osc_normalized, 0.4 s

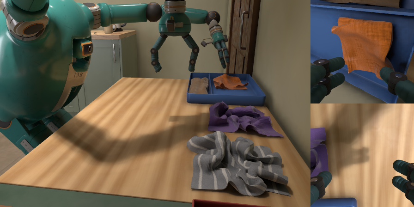R 531 -221 173, 1 0 -100, -100 -1 -1, 80, tips 0 -49 146, 12 48 147, -12 48 147. L 715 276 99, 26 -50 -83, 5 86 -51, 45, tips 0 32 146, 12 -31 147, -12 -31 147. Base. Camera 602 -978 318, -16 93 -32, 99 16 -1

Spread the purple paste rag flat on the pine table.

[0.000, 0.000, 0.000, 0.000, 0.000, 0.000, -0.26, 0.000, 0.000, 0.000, 0.000, 0.000, 0.000, 0.000, 0.000, 0.000, -0.023, -0.043, 0.121, 0.161, -0.015, 0.012, 0.16, 0.000, 0.018, 0.000, 0.000, -0.017, 0.000, 0.000, -0.017, 0.000, 0.000, 0.000, 0.000]
